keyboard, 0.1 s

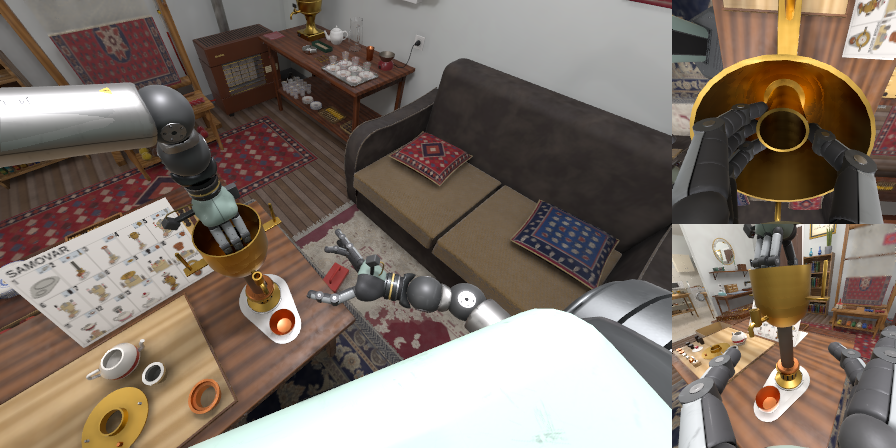R -31 569 293, -96 8 28, 28 0 96, 103, tips 0 -61 145, 23 102 130, 0 60 147, -23 102 129. L -245 510 356, 2 100 -2, -61 2 79, 51, tips 0 33 145, 23 -27 146, 0 -35 147, -23 -25 146. Base. Head -19 53. Camera 878, 0 80 61, 100 0 0

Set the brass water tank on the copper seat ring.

L> x15
